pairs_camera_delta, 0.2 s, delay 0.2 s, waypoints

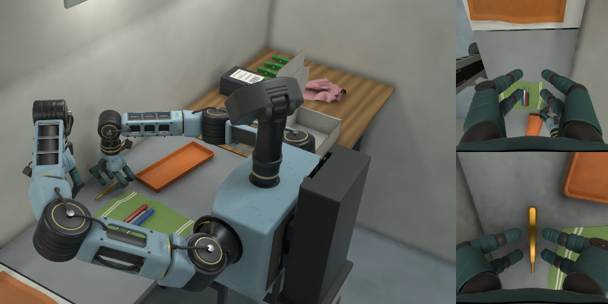R -348 105 1838, -6 82 57, 86 33 -38, 25, tips 19 -21 109, 19 21 109, -19 21 109, -19 -21 109. L -399 100 1442, -6 82 57, -85 -35 40, 27, tips 19 22 131, 19 -22 131, -19 -22 131, -19 22 131. Base. Camera 1162, 7 -82 -57

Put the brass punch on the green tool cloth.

R: position x=+0 y=+5 z=+3 rotation rx=+0.1 ry=+0.0 rz=+0.1 grip=+1 thumb thumb_x=+0 thumb_y=+0 thumb_z=+0 index index_x=+0 index_y=+0 index_z=+0 middle middle_x=+0 middle_y=+0 middle_z=+0 ring ring_x=+0 ring_y=+0 ring_z=+0 | L: position x=+0 y=+0 z=+0 rotation rx=+0.1 ry=+0.3 rz=+0.6 thumb thumb_x=+0 thumb_y=+0 thumb_z=+0 index index_x=+0 index_y=+0 index_z=+0 middle middle_x=+0 middle_y=+0 middle_z=+0 ring ring_x=+0 ring_y=+2 ring_z=+0 | base forward=+0 left=+0 turn_left=+0.0
